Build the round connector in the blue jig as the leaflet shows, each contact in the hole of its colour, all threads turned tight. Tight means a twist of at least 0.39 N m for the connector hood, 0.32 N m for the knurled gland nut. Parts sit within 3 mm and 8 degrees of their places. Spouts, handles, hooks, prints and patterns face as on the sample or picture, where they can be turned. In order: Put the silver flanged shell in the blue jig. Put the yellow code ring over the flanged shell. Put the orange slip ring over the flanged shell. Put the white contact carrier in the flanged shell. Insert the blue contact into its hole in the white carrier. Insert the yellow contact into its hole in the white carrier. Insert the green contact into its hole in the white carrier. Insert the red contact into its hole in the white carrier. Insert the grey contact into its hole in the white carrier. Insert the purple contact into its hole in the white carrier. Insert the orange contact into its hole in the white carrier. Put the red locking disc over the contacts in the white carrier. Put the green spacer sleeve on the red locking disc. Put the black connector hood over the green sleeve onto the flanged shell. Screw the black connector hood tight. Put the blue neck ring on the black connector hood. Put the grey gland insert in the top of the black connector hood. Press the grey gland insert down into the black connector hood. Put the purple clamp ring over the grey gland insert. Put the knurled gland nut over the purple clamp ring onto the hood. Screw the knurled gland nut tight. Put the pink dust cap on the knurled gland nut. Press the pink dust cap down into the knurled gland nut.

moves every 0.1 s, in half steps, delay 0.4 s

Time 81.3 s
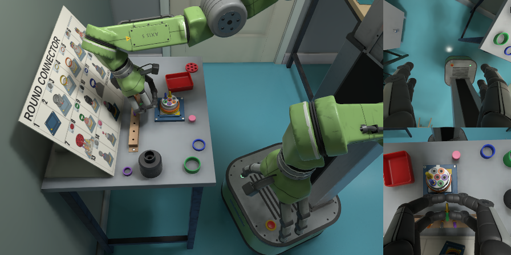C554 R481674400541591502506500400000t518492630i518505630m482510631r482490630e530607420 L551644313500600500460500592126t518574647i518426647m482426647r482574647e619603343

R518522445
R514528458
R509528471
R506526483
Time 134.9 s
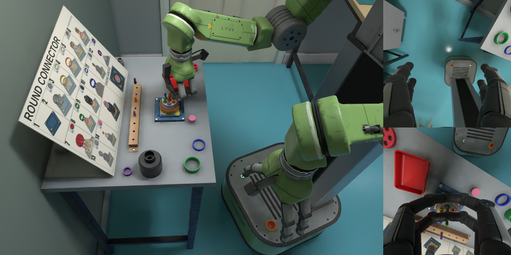C554 R502673410497600499554501416000t518493630i518506630m482507626r482494626e575627433 L552644313500600500460500592126t518574647i518426647m482426647r482574647e619604343

R502492501t500497500i500504500m500503504r500496504
R498476499t500493500i500509500m500508504r500491504
R496466499t500492501i500510501m500509503r500490503
R484466493
R461476483500502500500i500503500m500503500
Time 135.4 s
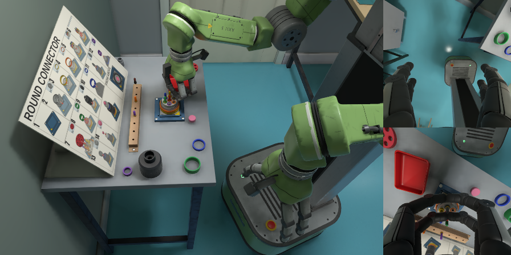C554 R502672410498600499554500416000t518492630i518506630m482507627r482494627e575627433 L552644313500600500460500592126t518574647i518426647m482426647r482574647e619604343

R437490473r500499500
R417508465500502500500
R409522462500502500500t500501500m500499500r500501500
R411530463
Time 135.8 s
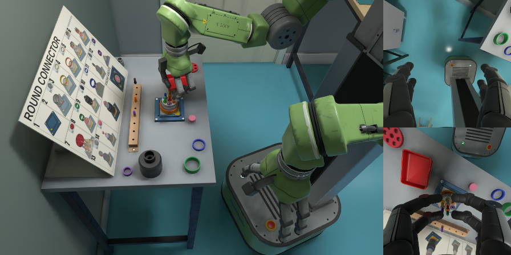C554 R499666409500600500554500416015t518484631i518515631m482516631r482485631e572625432 L551644313500600500460500592126t518574647i518426647m482426647r482574647e619604343

R430538471499502502500
R456546481
R480546491499502504500
R495538496
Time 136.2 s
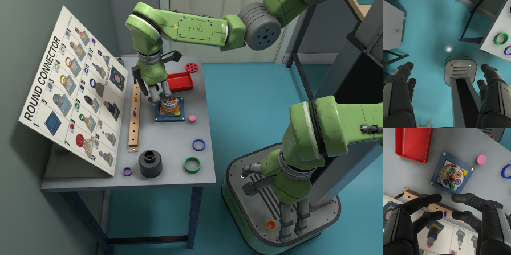C554 R481669402501600500552500415015t518484631i518515630m482516630r482484631e555621426 L551644313500600500460500592126t518574647i518426647m482426647r482574647e619604343

R502524501
R502512501
hold
R502500501
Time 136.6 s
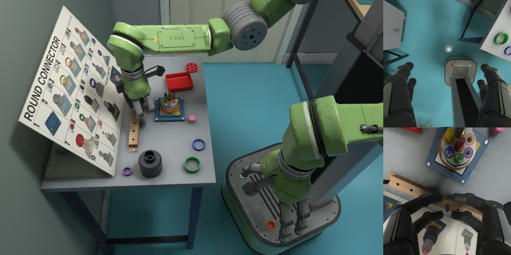C554 R472679398501600501551500414015t518485631i518515630m482515630r482485631e545619422 L551644313500600500460500592126t518574647i518426647m482426647r482574647e619604343

hold
hold
hold
Rt500505500i500495500m500495500r500505500
hold
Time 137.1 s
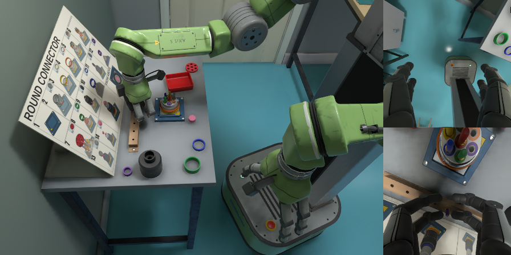C554 R472681398500600500551500414015t518485631i518515630m482515630r482485631e546619422 L551644313500600500460500592126t518574647i518426647m482426647r482574647e619604343

Rm500495500r500505500
Rt500504500i500495500m500495500r500505500
Rt500504500i500495500m500498500r500503500
Rm500501500r500500499
Rt500504499i500495500m500501499r500500499
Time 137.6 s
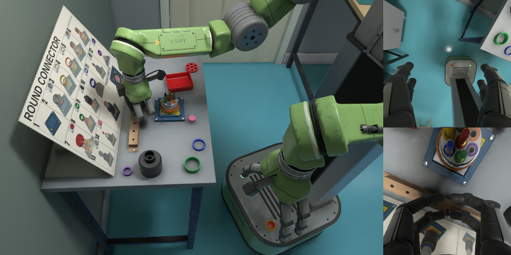C554 R472681398500600500551500414007t518489631i518512630m482511630r482489631e546620422 L551644313500600500460500592126t518574647i518426647m482426647r482574647e619604343

Rt500500499i500498499m500496498r500504498
Rt500502497i500495496m500492496r500508496
Rt500500498i500499498m500495498r500505498
hold
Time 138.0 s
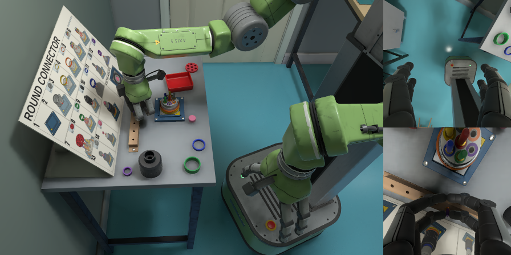C554 R472681398500600500551500414000t518493631i518507631m482511631r482490631e546619422 L551644313500600500460500592126t518574647i518426647m482426647r482574647e619604343

hold
R503482499
R506464500
R521442507
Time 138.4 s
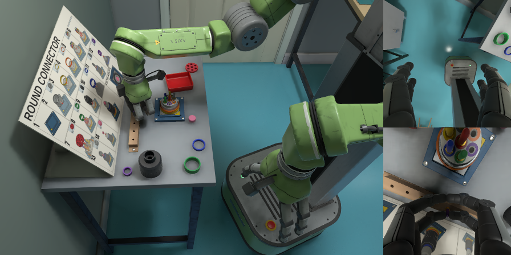C554 R472681398500600500551500414000t518493630i518506629m482510630r482491631e546620422 L551644313500600500460500592126t518574647i518426647m482426647r482574647e619604343

R542428512
R568430518500498500500
R583442523
R587458524501498498500
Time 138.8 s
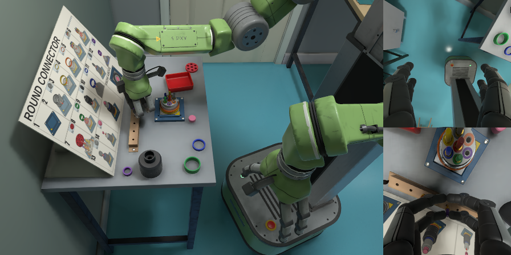C554 R473676398500600500551500414000t518493630i518506630m482510630r482491631e546619422 L551644313500600500460500592126t518574647i518426647m482426647r482574647e619604343

R579478522
R558510515501498496500
R535536507t500503499i500496498m500493497r500507497
R518542504501498498500t500505497i500493496m500490495r500510494
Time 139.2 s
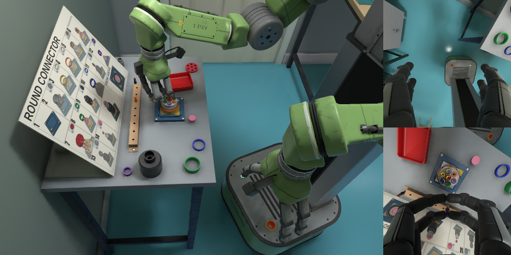C554 R488662402498600500552500415000t518493630i518506630m482510630r482491631e557621426 L552644313500600500460500592126t518574647i518426647m482426647r482574647e619604343

R506532502500498500500t500503498i500495497m500492496r500508496
R503518503t500499500i500499500m500496499r500504498
Rt500499500
hold
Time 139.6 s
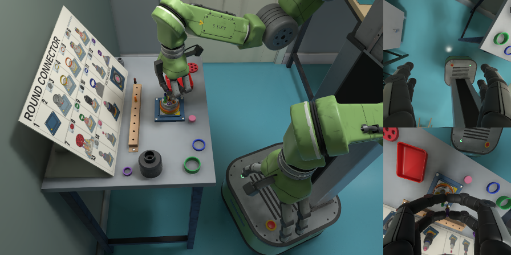C554 R498666404500600500553500415000t518493630i518506629m482509630r482491631e567624429 L551644313500600500460500592126t518574647i518426647m482426647r482574647e619604343

Rt500501500m500496498
hold
R500500500
hold
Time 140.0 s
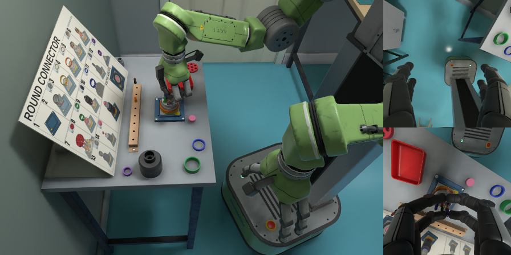C554 R499669405500600500554500416000t518492630i518506630m482510631r482491631e569626430 L551644313500600500460500592126t518574647i518426647m482426647r482574647e619604343

hold
R503502499
R503506497
R501508498
R500510500
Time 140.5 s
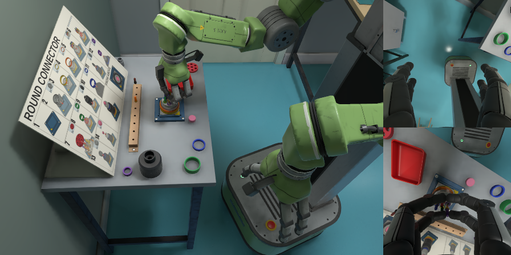C554 R498669405500600500554500416000t518492630i518506630m482510631r482491631e569626430 L551644313500600500460500592126t518574647i518426647m482426647r482574647e619604343

R501510503
R501508503
hold
hold
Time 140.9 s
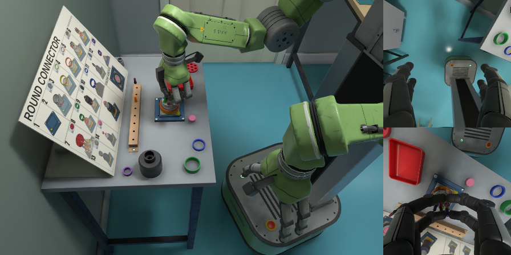C554 R499671404500600500554500416000t518492630i518506630m482510631r482491631e569626430 L551644313500600500460500592126t518574647i518426647m482426647r482574647e619604343

hold
Ri500500499m500496498r500502499
R504502501t500498500i500504500m500500499r500499500
R504500501t500494500i500507500m500503499r500495501
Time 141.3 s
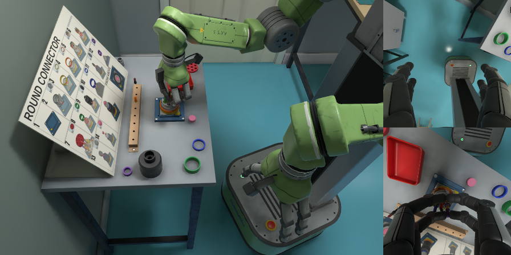C554 R498672404499600500554500416000t518492630i518506630m482510631r482492630e569626430 L552644313500600500460500592126t518574647i518426647m482426647r482574647e619604343

R502498501t500494500i500508501m500504500r500494501
R501492503m500504500
R502484501r500495502
R503476499m500501500r500498501
R501474498
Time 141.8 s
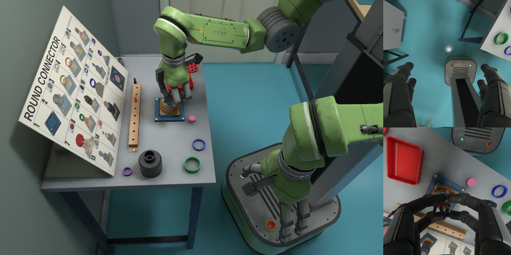C554 R498672404499600500554500416003t518490630i518509630m482511630r482490629e569626430 L551644313500600500460500592126t518574647i518426647m482426647r482574647e619604343

Rr500501500
R502494501
R502498501
hold
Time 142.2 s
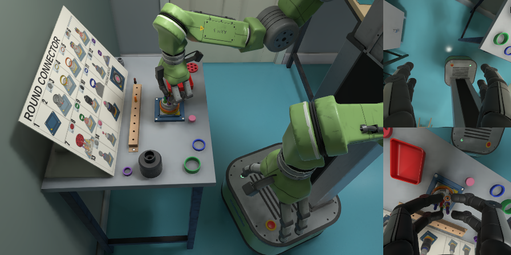C554 R498669404500600500554500416012t518486630i518514630m482515630r482485631e569625430 L551644313500600500460500592126t518574647i518426647m482426647r482574647e619604343

hold
hold
R502500501
hold
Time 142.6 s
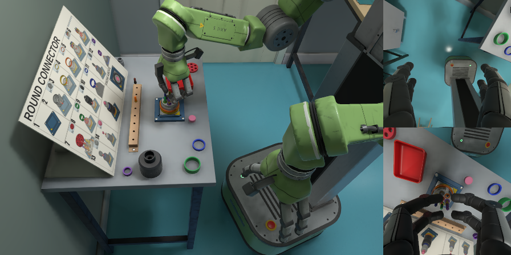C554 R498667404500600500554500416013t518486630i518515630m482515630r482486631e568625430 L551644313500600500460500592126t518574647i518426647m482426647r482574647e619604343

R502500501
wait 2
R502500501t500502500i500497500m500497500r500503500
Rt500504501i500495500m500495500r500505500
R502500501t500504501r500505500
Rt500504500i500495500m500495500r500505500
Rt500504500i500495500m500495500r500505500
R501500503t500504500i500495500m500495500r500505500
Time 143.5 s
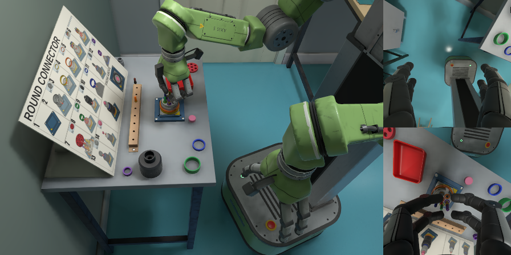C554 R498667404500600500554500416011t518487630i518514631m482514630r482487631e568625430 L551644313500600500460500592126t518574647i518426647m482426647r482574647e619604343

Rt500504500i500496500m500496500
Rt500501499i500497498m500497498r500504498
Rt500504497i500493496m500493496r500507496
Rt500502498i500496497m500495497r500505497
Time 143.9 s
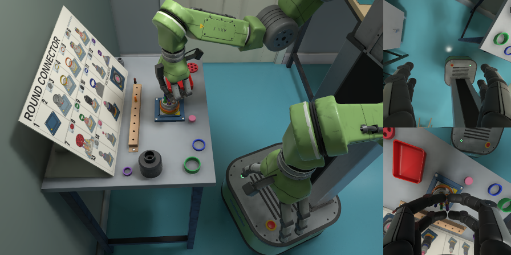C554 R498667404500600500554500416000t518492631i518508631m482508631r482493631e568625430 L551644313500600500460500592126t518574647i518426647m482426647r482574647e619604343

Ri500496498m500496498
R503502499
R504508499
R504512501t500501499i500497498r500504498
R505516504m500497498
R505520504r500503499
R505524504r500503499
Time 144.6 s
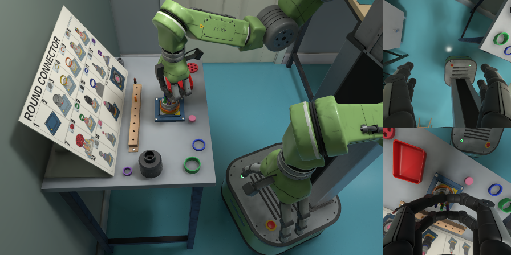C554 R498668404500600500554500416000t518493630i518506630m482506631r482494631e568625430 L551644313500600500460500592126t518574647i518426647m482426647r482574647e619604343

R503526503m500497499r500502499
R503524503i500498499
R505528504
R507530504m500498501r500502501
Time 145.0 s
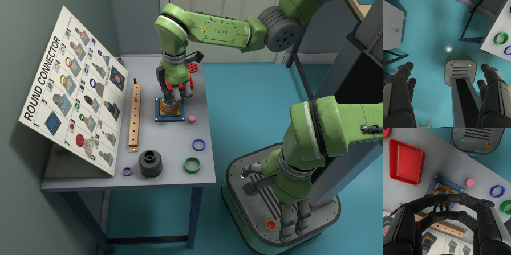C554 R499671404499600500554500416000t518493630i518506630m482507630r482495630e570626430 L552644313500600500460500592126t518574647i518426647m482426647r482574647e619604343

hold
R507528504
hold
hold
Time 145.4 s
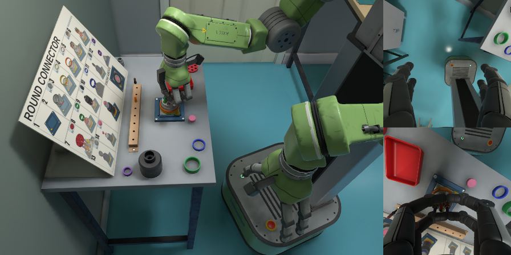C554 R499672404498600499554500416000t518493630i518506630m482507627r482494627e570627430 L552644313500600500460500592126t518574647i518426647m482426647r482574647e619604343

R504506501t500501499
R502484501t500499499i500501499m500501503r500499503
R497472501t500494500i500507500m500507503r500493503
R493468502501498498500t500492500i500510500m500510501r500489501
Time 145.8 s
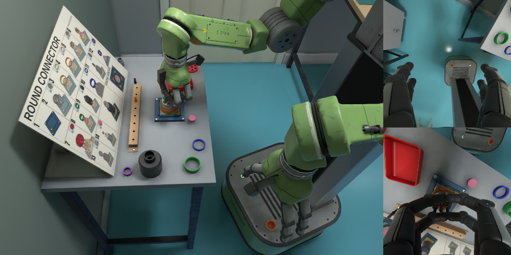C554 R499673404497600499554501416000t518493630i518506630m482507626r482494626e571627431 L552644313500600500460500592126t518574647i518426647m482426647r482574647e619604343

R480474508i500509501m500508501r500491501
R460482512
R437500519500498500500
R419518524
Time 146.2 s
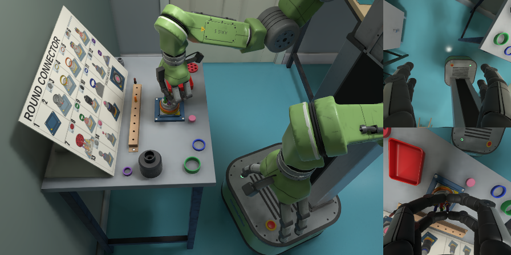C554 R498670405499600500554500416000t518491630i518507630m482508630r482493630e569626430 L551645313500600500460500592126t518574647i518426647m482426647r482574647e619604343

R414530527500498500500i500499500m500499500r500501500
R420536525i500499500
R443542519t500501500
R468546513501498503500
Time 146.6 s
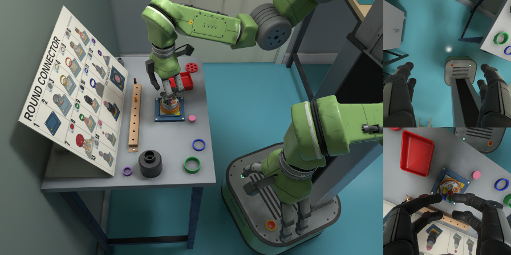C554 R490667407500600500555500416015t518485630i518516631m482516630r482484630e561623429 L552644313500600500460500592126t518574647i518426647m482426647r482574647e619604343

R488540505
R497528501
R502514501
R503506499
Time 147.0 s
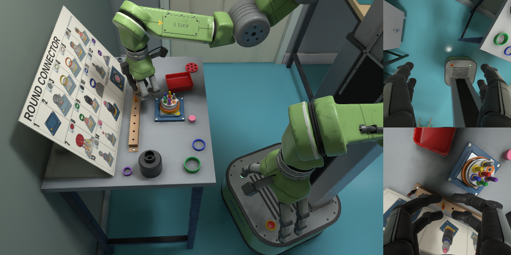C554 R473675412501600500556499417015t518484630i518515631m482515630r482485630e548620428 L551644313500600500460500592126t518574647i518426647m482426647r482574647e619604343

hold
hold
hold
Rt500504500i500495500m500495500r500505500
